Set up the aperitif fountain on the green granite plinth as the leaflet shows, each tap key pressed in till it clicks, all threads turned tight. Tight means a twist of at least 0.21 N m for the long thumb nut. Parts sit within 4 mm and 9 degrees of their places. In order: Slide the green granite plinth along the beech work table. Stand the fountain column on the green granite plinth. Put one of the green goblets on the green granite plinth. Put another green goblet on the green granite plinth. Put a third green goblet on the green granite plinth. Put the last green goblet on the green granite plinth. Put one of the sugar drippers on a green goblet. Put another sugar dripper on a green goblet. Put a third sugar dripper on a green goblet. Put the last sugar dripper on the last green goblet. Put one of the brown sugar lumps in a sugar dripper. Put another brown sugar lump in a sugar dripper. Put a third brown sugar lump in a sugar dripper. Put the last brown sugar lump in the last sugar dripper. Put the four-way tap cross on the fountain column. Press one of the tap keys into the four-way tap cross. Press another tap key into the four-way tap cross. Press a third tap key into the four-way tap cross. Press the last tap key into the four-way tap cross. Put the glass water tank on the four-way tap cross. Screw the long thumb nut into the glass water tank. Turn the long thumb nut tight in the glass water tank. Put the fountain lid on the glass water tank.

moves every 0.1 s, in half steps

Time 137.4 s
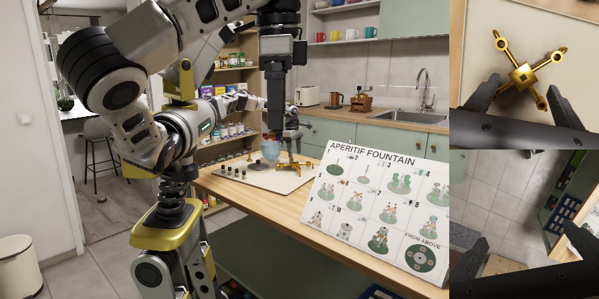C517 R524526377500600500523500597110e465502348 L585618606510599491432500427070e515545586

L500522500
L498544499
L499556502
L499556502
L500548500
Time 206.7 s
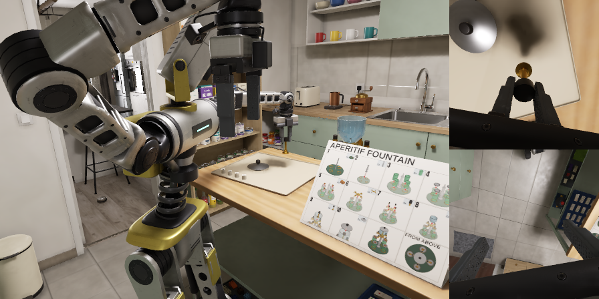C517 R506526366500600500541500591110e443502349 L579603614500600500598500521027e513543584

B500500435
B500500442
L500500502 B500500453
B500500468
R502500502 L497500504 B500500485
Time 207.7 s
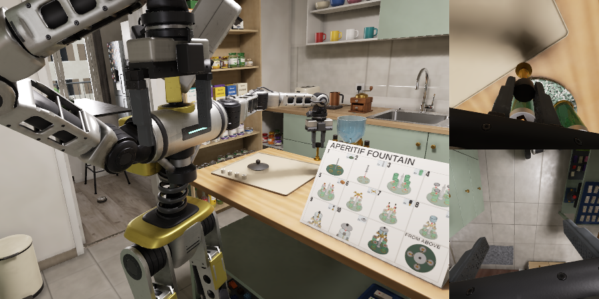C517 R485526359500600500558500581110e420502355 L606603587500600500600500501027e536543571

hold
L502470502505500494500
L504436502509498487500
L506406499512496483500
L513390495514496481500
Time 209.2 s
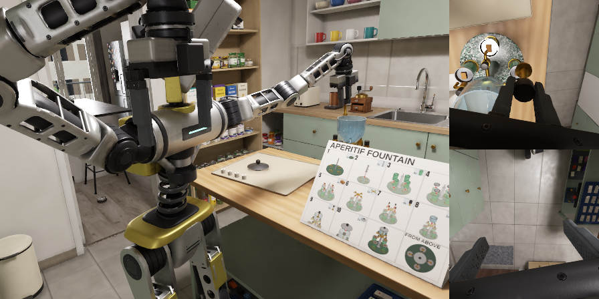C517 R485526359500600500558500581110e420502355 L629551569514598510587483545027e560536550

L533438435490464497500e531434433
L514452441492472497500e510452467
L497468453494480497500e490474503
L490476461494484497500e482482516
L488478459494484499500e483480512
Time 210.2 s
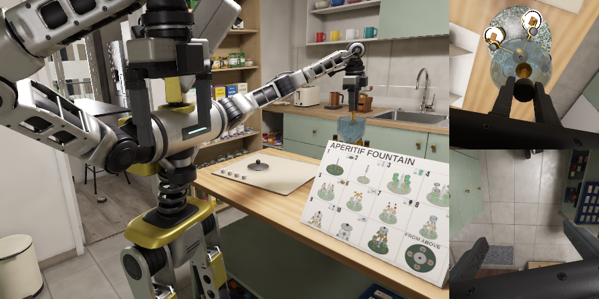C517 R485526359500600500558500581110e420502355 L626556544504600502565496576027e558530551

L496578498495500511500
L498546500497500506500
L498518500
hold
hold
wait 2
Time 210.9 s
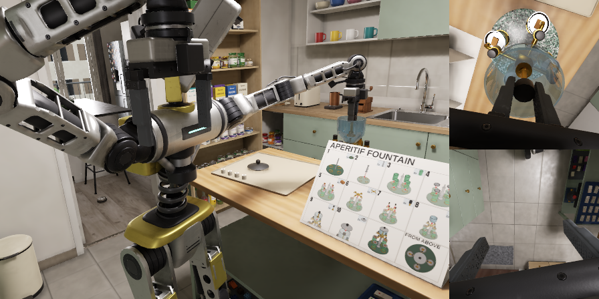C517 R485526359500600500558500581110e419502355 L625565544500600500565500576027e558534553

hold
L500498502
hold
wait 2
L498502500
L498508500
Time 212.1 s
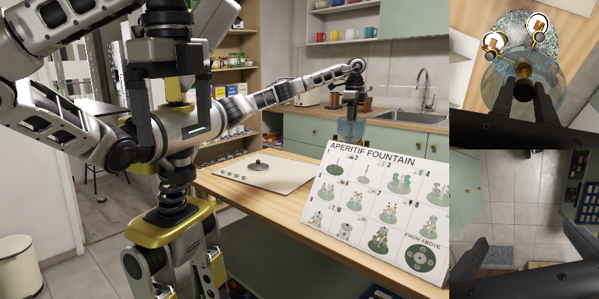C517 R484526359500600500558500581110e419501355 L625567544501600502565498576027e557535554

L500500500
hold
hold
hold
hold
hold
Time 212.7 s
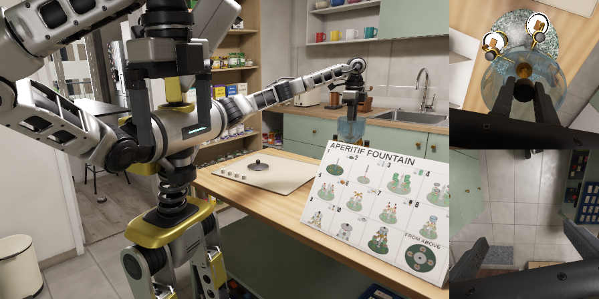C517 R485526359500600500558500581110e419502355 L625567544500600501565499576027e557535554

L502486498
L505474494
L509472487
L512476483
L507486487
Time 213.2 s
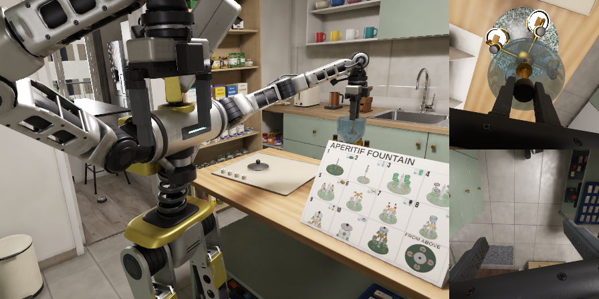C517 R485526359500600500558500581110e419502355 L626562542500600501565499576027e559532550

L502496496
hold
hold
L493504507
L488510515498500502500
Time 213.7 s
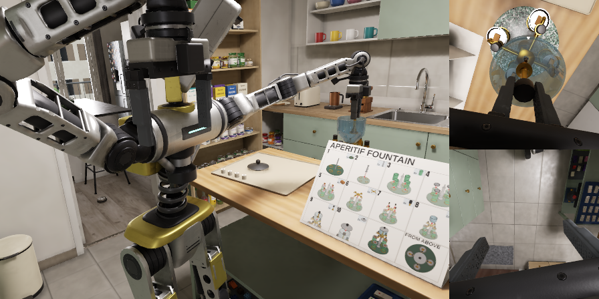C517 R485526359500600500558500581110e419501355 L627561541500600501566499576027e559532550

L488514515
L493516509
L498516504
L500514502
L500508500
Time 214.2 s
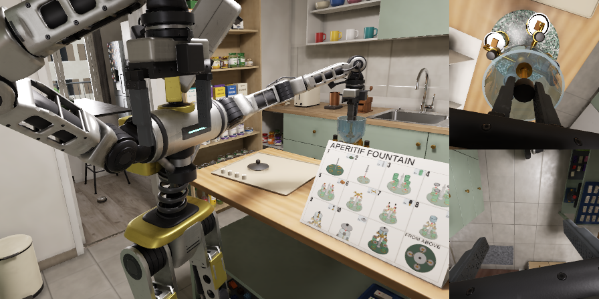C517 R485526359500600500558500581110e419502355 L625566544499600500566500576027e558534553

hold
hold
hold
L498500498
hold
hold
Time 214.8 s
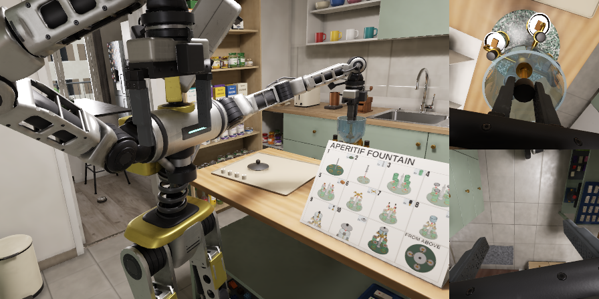C517 R485526359500600500558500581110e419502355 L625566544499600500565500576027e557535553

hold
L500502500
L500506500
L500510500
L500510500
L500510500
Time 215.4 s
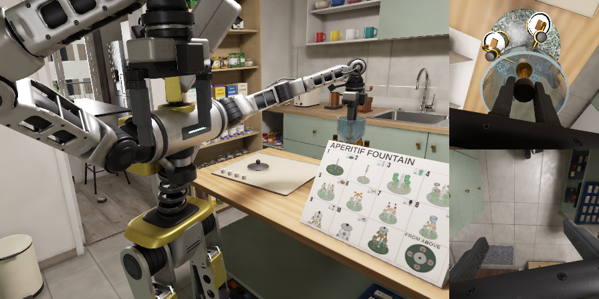C517 R485526359500600500558500581110e419502355 L625569544500600500566500576027e557535554

hold
hold
L498500500500546500490
L498500500500594500500
L500500500500610500500
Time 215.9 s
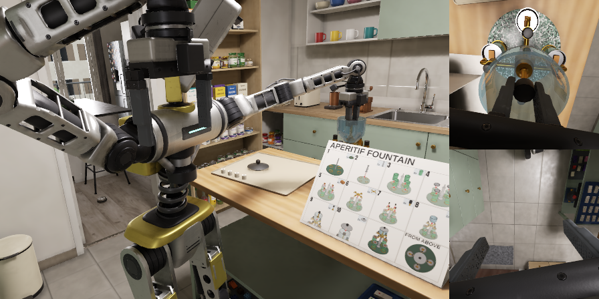C517 R485526359500600500558500581110e419502355 L625569544500600500592500539027e557536554

L500500500500612500500
L500500500500612500500
L500500500500612500500
L500500500500612500500e498494502
L500500500500612500500
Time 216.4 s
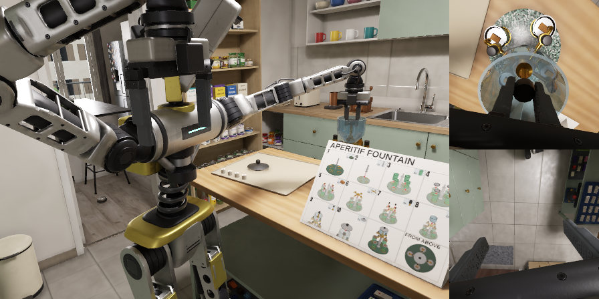C517 R485526359500600500558500581110e419501355 L625569544500600500579500439027e557536554

L500500500500612500500
L500500500500610500500
L500500500500610500500
L500500500500612500500
L500500500500612500500
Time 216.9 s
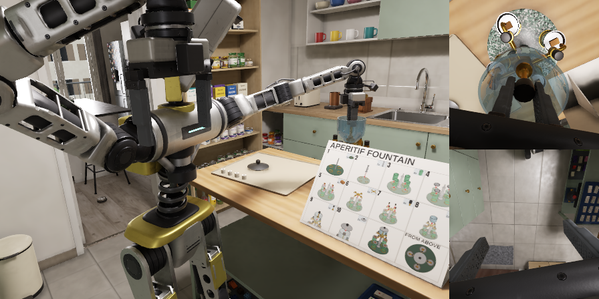C517 R485526359500600500558500581110e419501355 L625569544500600500496500400027e557536554

L500500500500612500500
L500500500500612500500
L500500500500612500500
L500500500500612500500e498494500
L500500500500612500500
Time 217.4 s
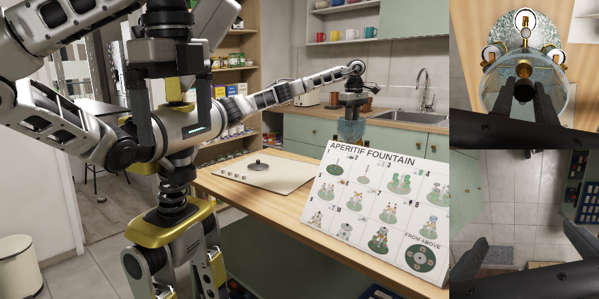C517 R485526359500600500558500581110e419501355 L625569544500600500411500455027e557536554

L500500500500612500500
L500500500500612500500
L500500500500612500500
L500500500500610500500
L500500500500610500500
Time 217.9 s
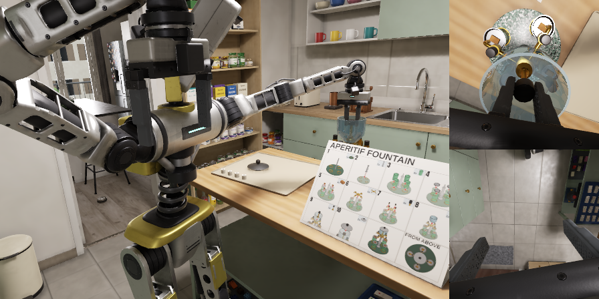C517 R485526359500600500558500581110e419501355 L625569544500600500423500564027e557536554

L498500500500612500500
L498500500500612500500e496494502
L498500500500604500510
L500500500500566500509
L500500500500524500500
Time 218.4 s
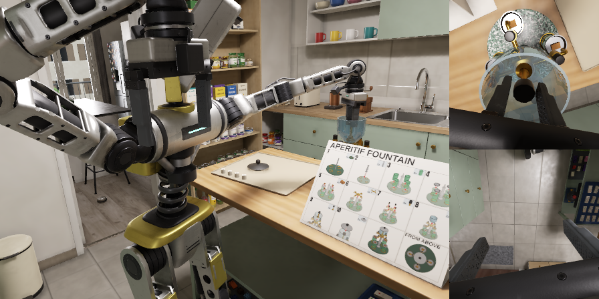C517 R485526359500600500558500581110e419502355 L625569544500600500495500600036e557535554

hold
hold
hold
L500500500500454500500
L500502502500408500500
L500502502500392500500
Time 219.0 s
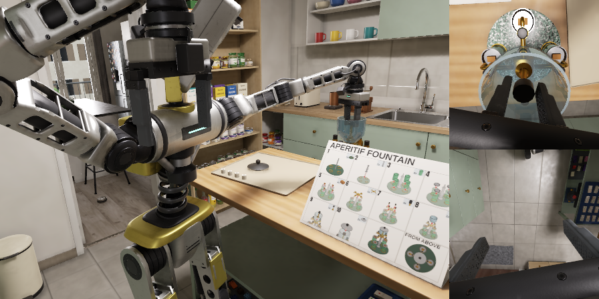C517 R485526359500600500558500581110e419502355 L625569544500600500453500588036e557536554

L500500500500392500500
L500498500500392500500
L500500500500392500500
L502500500500392500500
L502500500500394500500
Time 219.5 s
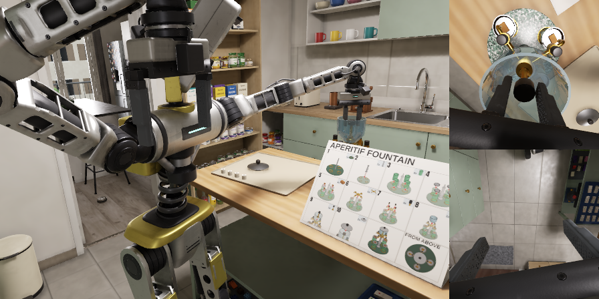C517 R485526359500600500558500581110e419502355 L625569544500600500400500505036e557536554

L500500500500394500500e496496502
L498500500500392500500
L500498500500392498500
L500500500500392500500
L500502500500392500500
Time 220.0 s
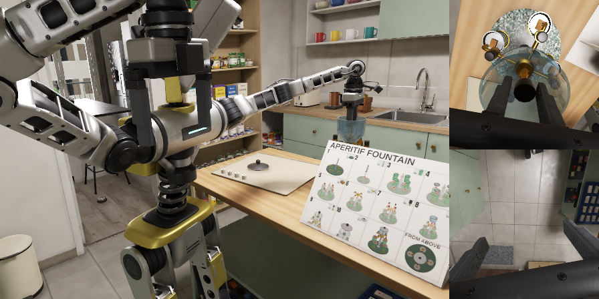C517 R485526359500600500558500581110e420502355 L625569544500600500435500424036e557536554

L500500500500392500500
L500500502500392500500
L500500500500392500500
L500500500500392500500e500494500
L500500500500392500500
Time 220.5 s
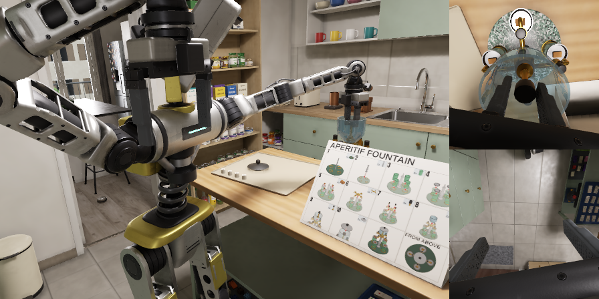C517 R485526359500600500558500581110e420502355 L625569544500600500542500409036e557536554

L500500500500392500500
L500500500500392500500
L500500500500394500500
L500500500500394500500
L500500500500392500500
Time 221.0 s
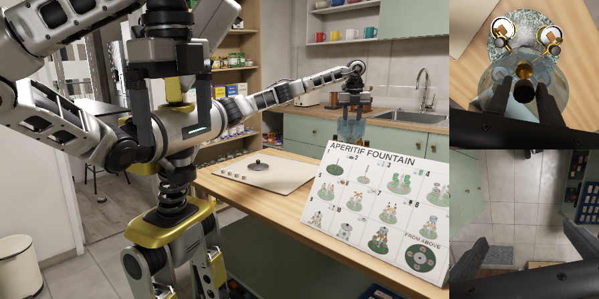C517 R485526359500600500558500581110e419502355 L625569544500600501599500488036e557536554

L500500500500392500500
L500500500500392500500e498494500
L500500500500392500500
L500498500498392500500
L500500500500400500500
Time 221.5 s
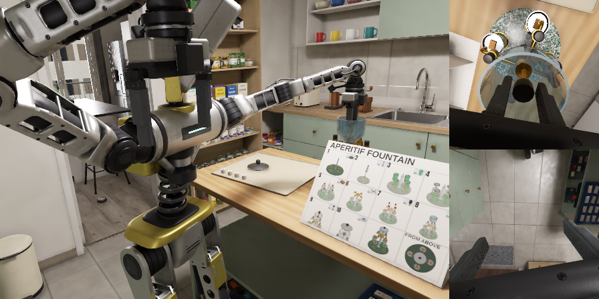C517 R485526359500600500558500581110e419502355 L625569544500600500562500578036e557536554

L500502500500438500500
L500500500500478500485
hold
L500500502
hold
hold
L500500502500500500490
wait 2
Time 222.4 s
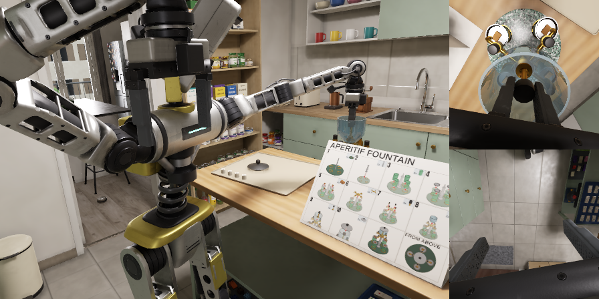C517 R485526359500600500558500581110e419502355 L625569544500600500547500588027e557536554

L500500502500546500500
L500500502500592500500
L500500502500608500500
L500500502500608500500
L500500502500608500500
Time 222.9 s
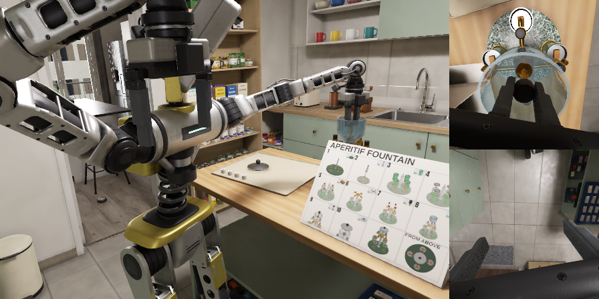C517 R485526359500600500558500581110e419502355 L625569544500600500597500523027e557536554

L500500502500608500500e496494502
L500500502500608500500
L500500502500608500500
L500500502500608500500
L500500502500608500500
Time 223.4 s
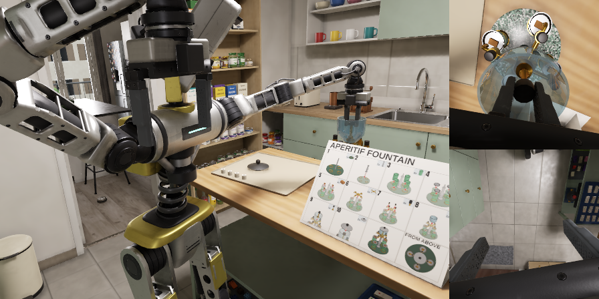C517 R485526359500600500558500581110e419502355 L625569544500600500570500429027e557536554

L500500502500608500500
L500500502500608500500
L500500502500608500500
L500500502500608500500
L500500502500608500500
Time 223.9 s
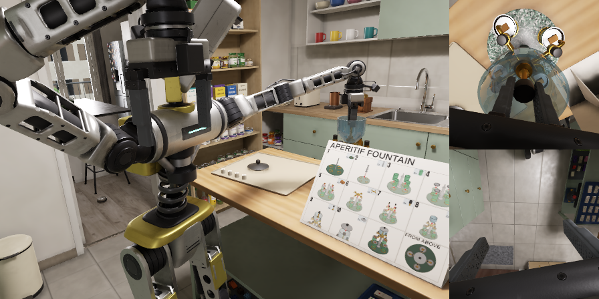C517 R485526359500600500558500581110e419502355 L625570544500600500476500403027e557536554

L500500502500608500500e500494500
L500500502500608500500
L500500502500608500500
L500500502500608500500
L500500502500608500500
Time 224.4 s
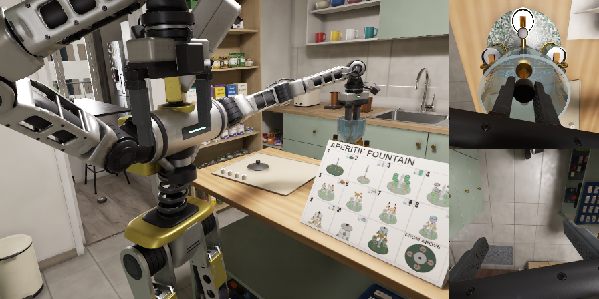C517 R485526359500600500558500581110e419501355 L625570544500600500404500470027e557536554

L500500502500608500500
L500500502500608500500
L500500502500608500500
L500500502500608500500e498494500
L500500502500608500500
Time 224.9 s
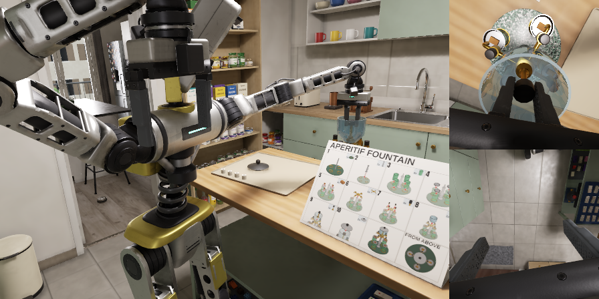C517 R485526359500600500558500581110e419502355 L625570544500600500425500566027e557536554

L500500502500608500500
L500500502500608500500
L500500502500600500510
L500500502500562500509
L500500502500522500500
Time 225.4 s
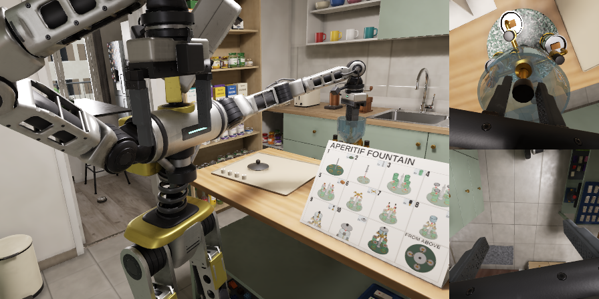C517 R485526359500600500558500581110e420502355 L625570544500600500495500600036e557536554

hold
L500500498500500500500
hold
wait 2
L500500500500454500500
L500500500500410500500
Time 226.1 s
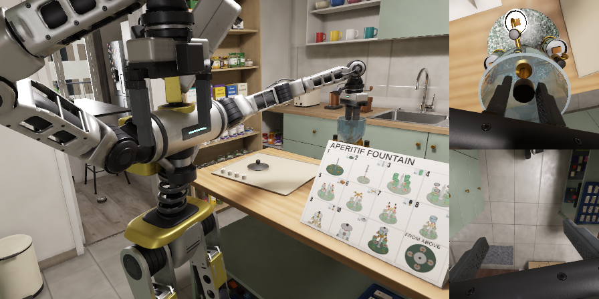C517 R485526359500600500558500581110e420502355 L625570544500600500481500598036e557536554

L500500502500394500500
L500500502500392500500e498494502
L500500500500392500500
L502498498500392500500
L500500500500392500500
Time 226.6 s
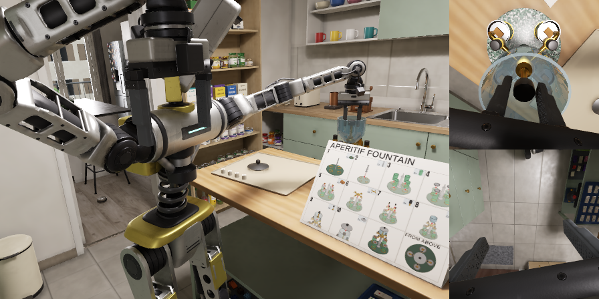C517 R485526359500600500558500581110e419501355 L625570544500600500403500526036e557536554

L500500500500392500500
L500502500500392500500
L500500500500392500500
L500500500500392498500
L500500500500392500500
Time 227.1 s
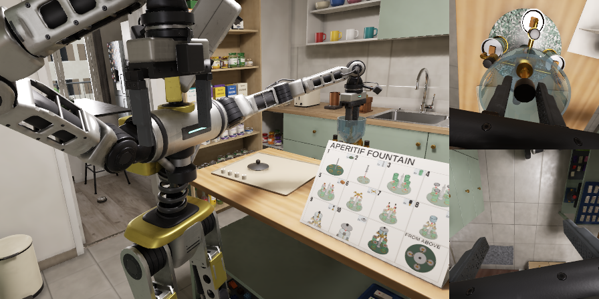C517 R485526359500600500558500581110e419501355 L625570544501600500428500431036e557536554

L500500500500394500500
L500500500500394500500e500494500
L500500500500392500500
L500498500500392500500
L500500500500392500500
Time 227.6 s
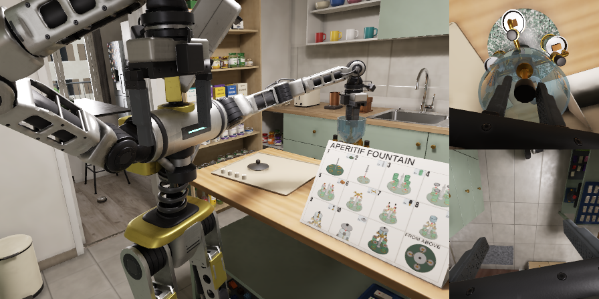C517 R485526359500600500558500581110e419501355 L625570544500600500522500402036e557536554

L500500500500392500500
L500500500500392500500
L500500500500392500500
L500500500500392500500
L500500500500392500500e498494500
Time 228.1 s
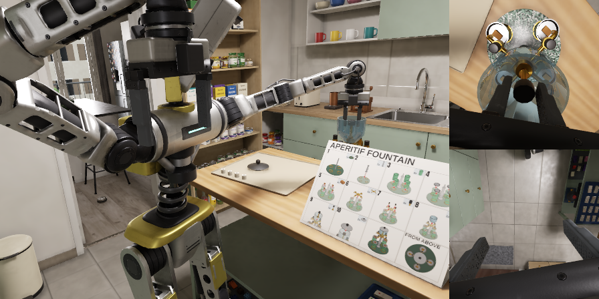C517 R485526359500600500558500581110e419501355 L625570544500600500595500468036e557536554

L500500500500392500500
L500500500500394500500
L500502500500394502500
L500500500500392500500
L500500500500392500500
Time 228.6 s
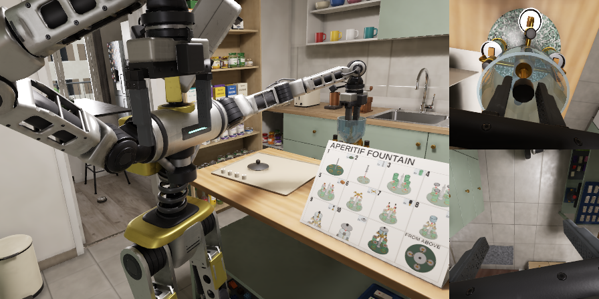C517 R485526359500600500558500581110e420502355 L625570544500600500583500556036e557536554

L498500502500400500500
L500500500500438500500
L500500500500478500485
hold
hold
hold
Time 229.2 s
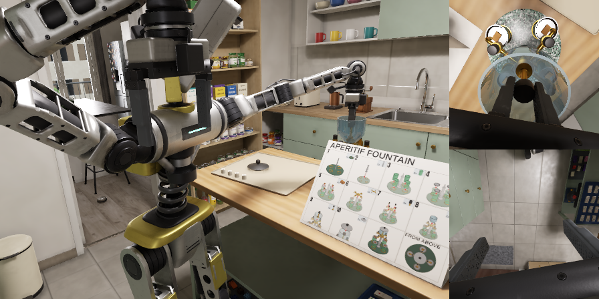C517 R485526359500600500558500581110e419502355 L625570544500600500547500588027e557536554

hold
L500500502500500500490
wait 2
L500500502500550500500
L500500502500598500500
L500500502500614500500e496494502
L500500502500616500500
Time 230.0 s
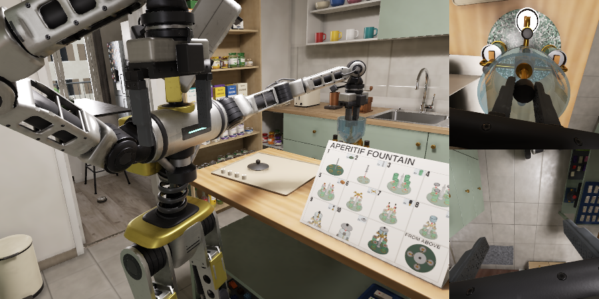C517 R485526359500600500558500581110e420502355 L625570544500600500593500538027e557536554

L500500502500616500500
L500500502500616500500
L500500502500616500500
L500500502500616500500
L500500502500616500500
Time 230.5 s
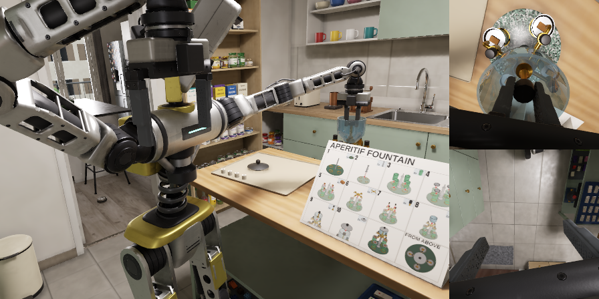C517 R485526359500600500558500581110e419502355 L625570544500600500576500434027e557536554

L500500502500616500500
L500500502500616500500
L500500502500618500500e496494502
L500500502500618500500
L500500502500616500500
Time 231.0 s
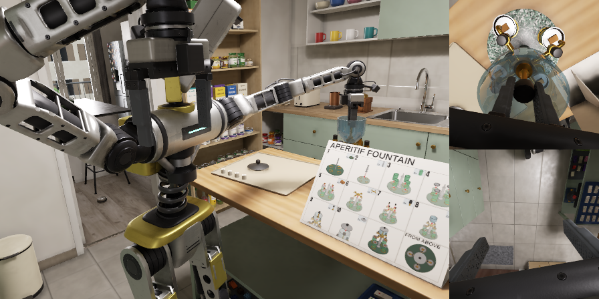C517 R485526359500600500558500581110e419502355 L625570544500600500475500403027e556536554

L500500502500616500500
L500500502500616500500
L500500502500616500500
L500500502500616500500
L500500502500616500500
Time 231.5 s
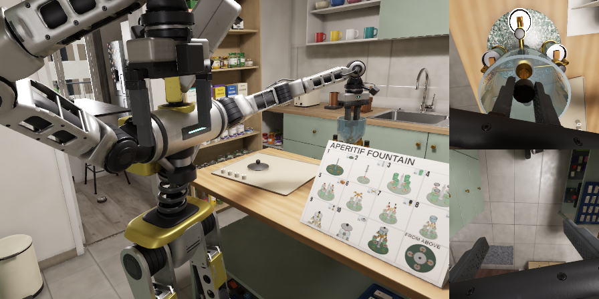C517 R485526359500600500558500581110e419502355 L625570544500600500402500479027e557536554

L500500502500616500500
L500500502500616500500
L500500502500616500500e498494500
L500500502500616500500
L500500502500616500500
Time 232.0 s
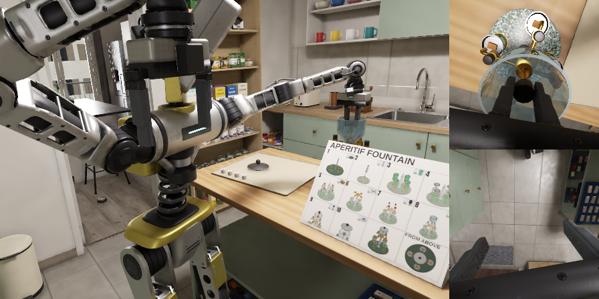C517 R485526359500600500558500581110e420502355 L625570544500600500437500578027e557536554

L500500502500616500500
L500500502500608500510
L502500502500566500509
L502500502500524500500
hold
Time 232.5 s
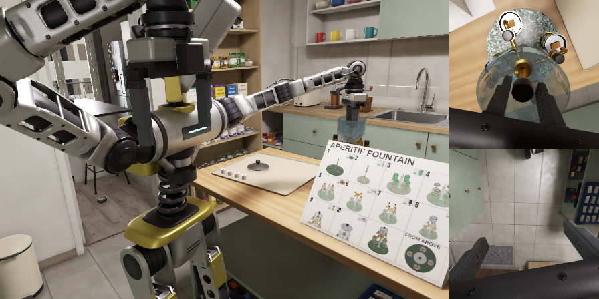C517 R485526359500600500558500581110e420502355 L625570544500600500495500600036e557536554

hold
hold
hold
L500500500500454500500
L500500500500408500500
L498500500500392500500
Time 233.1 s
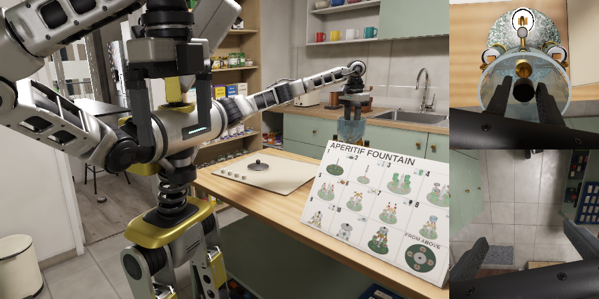C517 R485526359500600500558500581110e420502355 L625570544500600500453500588036e557536554

L498500500500392500500e496496504
L500500500500392500500
L502498500500392500500
L500500500500392500500
L500500500500392498500
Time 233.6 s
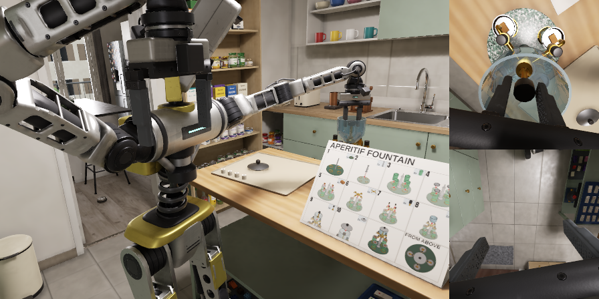C517 R485526359500600500558500581110e419501355 L625570544500600500400500505036e557536554

L500500500500392500500
L500500500500394500500
L500500500500394500500
L500500500500392500500
L500500500500392500500e498494500
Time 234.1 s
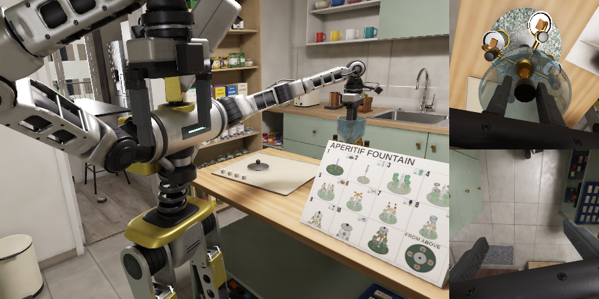C517 R485526359500600500558500581110e419501355 L625570544500600500444500417036e557537554

L500500500500392500500
L500500500500392500500
L500500500500392500500
L500500500500392500500
L500500500500392500500
